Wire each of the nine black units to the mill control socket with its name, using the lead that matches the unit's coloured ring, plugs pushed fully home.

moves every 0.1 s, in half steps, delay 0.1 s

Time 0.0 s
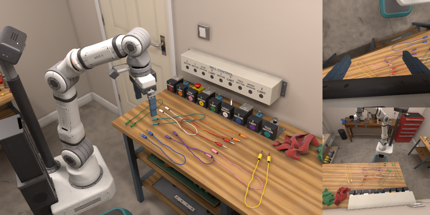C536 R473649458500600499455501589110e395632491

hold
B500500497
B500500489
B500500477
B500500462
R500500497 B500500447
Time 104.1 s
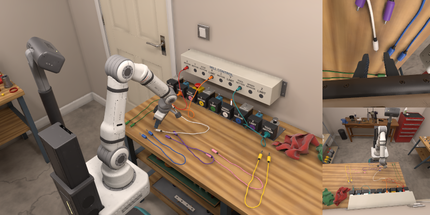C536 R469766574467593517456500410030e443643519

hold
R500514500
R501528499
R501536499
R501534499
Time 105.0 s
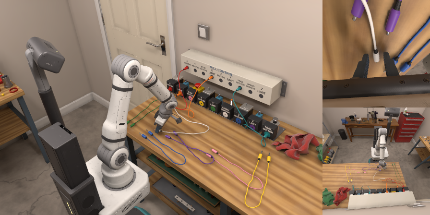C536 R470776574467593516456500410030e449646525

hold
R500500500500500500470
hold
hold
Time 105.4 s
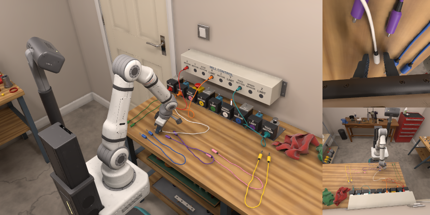C536 R470776574467593516456500410025e450647525

hold
hold
hold
hold
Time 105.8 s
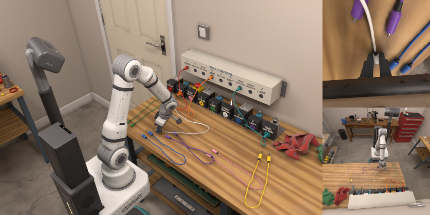C536 R470776574467593516456500410011e450647525

hold
R507476490500506500500
R518454481500512500500
R528436471500518500500
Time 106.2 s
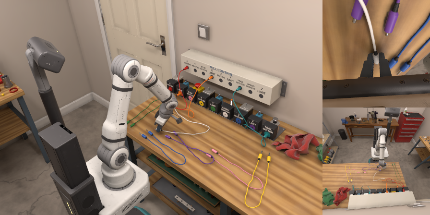C536 R471773573468593517453500412011e449646524

R536430468499522501500
R543428464499528501500
R549432462500530500500
R553436460500532500500
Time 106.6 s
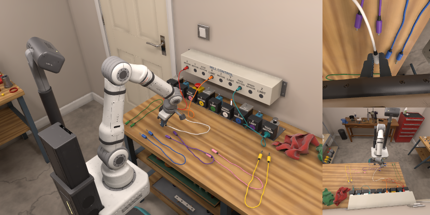C536 R479758566471593523438500422011e441642512

R556438461500534500500
R558440459500536500500
R558440459500534500500
R558440459497534500500
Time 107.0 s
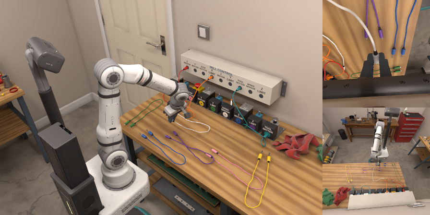C536 R491745557478593530420500440011e435640504

R558440459497534500500
R558440459500534500500
R559440458500534500500
R559440458500536500500
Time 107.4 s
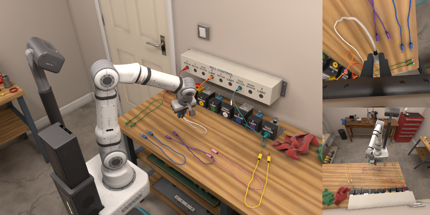C536 R504732548486593535407500462011e432639501

R558442459500536500500
R559442458499534499500
R561444456499534499500
R563446456500536500500
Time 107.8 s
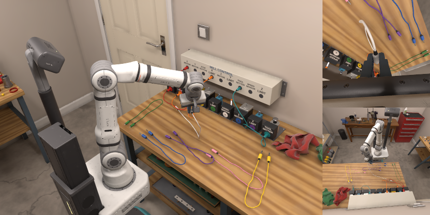C536 R517719539496593537401500488011e431639499

R565448455500536500500
R566452454499536501500
R568454452500536500500
R568454452499534499500
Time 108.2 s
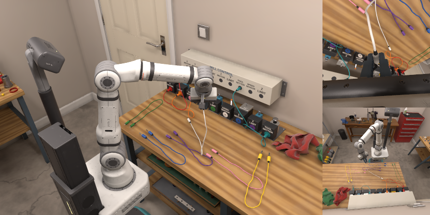C536 R531708529505593537401499515011e435639498

R566454451499534499500
R568454452500536500500
R568454452500536500500
R568454452499536499500
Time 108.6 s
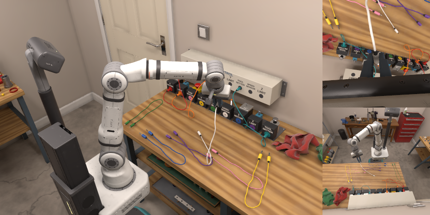C536 R545698518514593534408499540011e442641497

R566454451499536499500
R568454450500536500500
R565456452500534500500
R552464462500528500500
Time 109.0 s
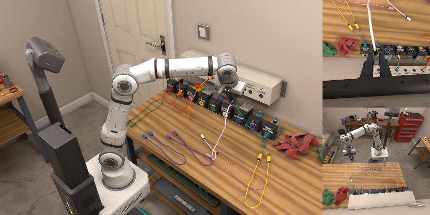C536 R560688508523593529422499563011e452643496

R536474471500520500500
R519486485499510499500
hold
hold
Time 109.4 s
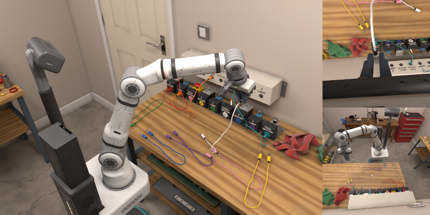C536 R567684502526593526430500572011e459646494

R500500500
hold
hold
hold
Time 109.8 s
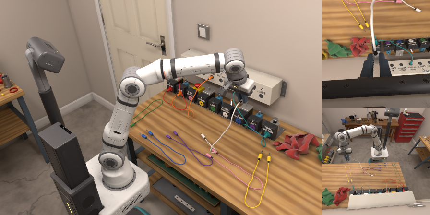C536 R566684503527593526430500572011e459646494

R506510521
R512524544501500499500
R518538568
R520542580503500497500
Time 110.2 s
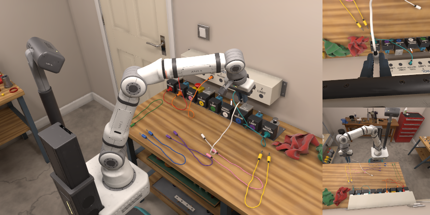C536 R568687509527593526430500572011e460646495

R522546587503500497500
R522546587503502497500
R522546587503502497500
R524546587503500497500
